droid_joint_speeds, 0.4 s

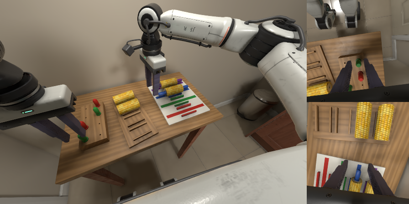R joints 98 26 -88 85 -83 96 -41, 505 -116 96, 0 -1 -100, 98 18 0, 57. L joints 132 45 -118 125 115 -77 76, 346 178 109, 0 0 -100, -10 99 0, 34. Torso joints 275. Base. Head -16 49. Camera 145 -21 422, 64 -18 -75, -27 -96 0

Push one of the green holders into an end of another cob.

[-0.01, -0.53, 0.01, -0.18, 0.00, -0.04, 0.26, 0.55, 0.00, 0.00, 0.00, 0.00, 0.00, 0.00, 0.00, 0.73, 0.000, 0.000, 0.000, 0.000, 0.00, 0.00]
